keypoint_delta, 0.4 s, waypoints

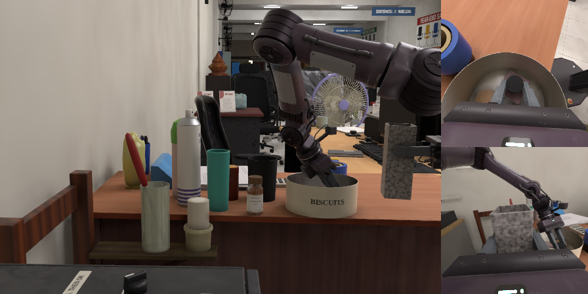R 412 170 1071, -98 3 19, 19 0 98, 60. L 323 320 1273, 57 81 14, 24 0 -97, 34. Camera 376, 0 16 99, 100 -1 0

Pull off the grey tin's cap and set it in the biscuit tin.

R500500499502499510498499491 L500513499503501488497500513
